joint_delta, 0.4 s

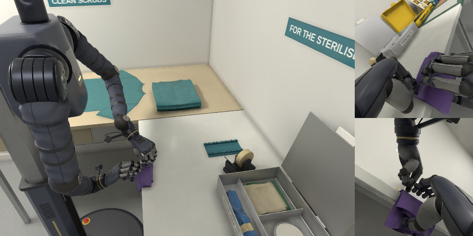R joints -6 1 -79 42 -107 -109 138, 266 -53 840, 94 -17 -31, 30 -6 95, 62, tips 15 8 124, 21 85 125, 4 86 126, -13 86 122, -28 87 110. L joints 32 32 -99 104 -29 -31 72, 316 -46 865, 19 -29 -94, -51 79 -34, 0, tips 21 -44 80, 18 -46 124, 6 -44 74, -10 -40 67, -22 -39 60. Torso joints 881. Base. Camera 236 -794 1611, 23 80 -56, 96 -28 -1

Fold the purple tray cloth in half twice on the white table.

R505508503518502508490500t500500500i500500500m500500500r500500500l500500500 Lt500500500i499497501m500500501r500500500l500500500 B500500500
